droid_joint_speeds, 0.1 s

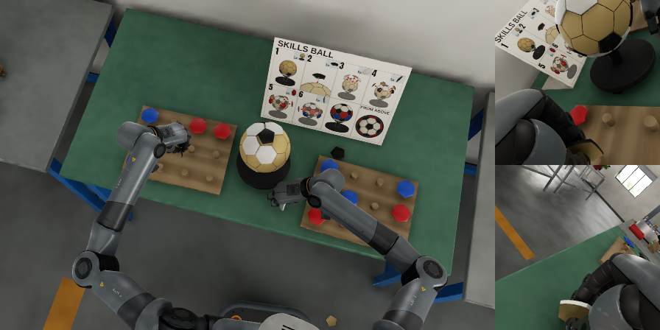R joints 48 42 -60 98 92 -53 -52, 515 14 805, 6 14 -99, -16 98 13, 0, tips 18 41 122, 24 57 124, 6 57 124, -14 42 56. L joints 29 63 -17 94 86 -71 -31, 608 343 928, 1 1 -100, -64 76 1, 0, tips 17 -40 122, 24 -54 125, 6 -56 125, -14 -42 56. Torso joints 628. Base. Camera 103 66 2334, 32 4 -95, 13 -99 0

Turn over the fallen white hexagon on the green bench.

[-0.23, -0.08, 0.25, -0.10, 0.47, 0.02, -0.38, 1.00, 0.000, 0.000, 0.000, 0.000, 0.000, 0.000, 0.000, 0.000, 0.000, 0.000, 0.000, 0.000, 0.00, 0.00, 0.00, 0.00, 0.00, 0.00, 0.00, 1.00, 0.000, 0.000, 0.000, 0.000, 0.000, 0.000, 0.000, 0.000, 0.000, 0.000, 0.000, 0.000, 0.000, 0.000, 0.000, 0.00]
